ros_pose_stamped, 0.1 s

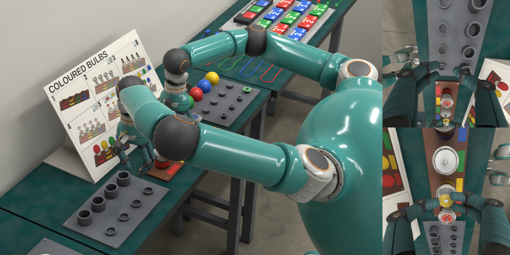R 537 11 77, 2 1 -100, -100 0 -2, 18, tips 0 -20 130, 12 14 130, -12 16 131. L 532 234 107, -1 0 -100, 100 -2 -1, 26, tips 0 22 146, 12 -21 147, -12 -21 146. Base. Camera -172 1337 1143, 36 -74 -57, -89 -45 2
right_pose: {position: {x: 0.5366, y: 0.0109, z: 0.0765}, orientation: {x: -0.706, y: 0.708, z: -0.002, w: 0.013}}
right_gripper: {position: 0.0184}
right_thumb: {thumb_x: 0.0000, thumb_y: -0.0204, thumb_z: 0.1301}
right_index: {index_x: 0.0115, index_y: 0.0141, index_z: 0.1305}
right_middle: {middle_x: -0.0115, middle_y: 0.0161, middle_z: 0.1308}
left_pose: {position: {x: 0.5315, y: 0.2337, z: 0.1073}, orientation: {x: -0.714, y: -0.701, z: 0.002, w: 0.004}}
left_gripper: {position: 0.0256}
left_thumb: {thumb_x: 0.0000, thumb_y: 0.0220, thumb_z: 0.1460}
left_index: {index_x: 0.0115, index_y: -0.0207, index_z: 0.1467}
left_middle: {middle_x: -0.0115, middle_y: -0.0206, middle_z: 0.1463}
base: {forward: 0.0000, left: 0.0000, turn_left: 0.000}

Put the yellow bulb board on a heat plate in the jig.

right_pose: {position: {x: 0.5358, y: 0.0099, z: 0.0712}, orientation: {x: -0.735, y: 0.677, z: -0.004, w: 0.031}}
right_gripper: {position: 0.0039}
right_thumb: {thumb_x: 0.0000, thumb_y: -0.0165, thumb_z: 0.1281}
right_index: {index_x: 0.0115, index_y: 0.0120, index_z: 0.1295}
right_middle: {middle_x: -0.0115, middle_y: 0.0133, middle_z: 0.1298}
left_gripper: {position: 0.0262}
left_thumb: {thumb_x: 0.0000, thumb_y: 0.0221, thumb_z: 0.1460}
left_index: {index_x: 0.0115, index_y: -0.0216, index_z: 0.1466}
left_middle: {middle_x: -0.0115, middle_y: -0.0208, middle_z: 0.1463}
base: {forward: -0.0001, left: 0.0000, turn_left: 0.000}
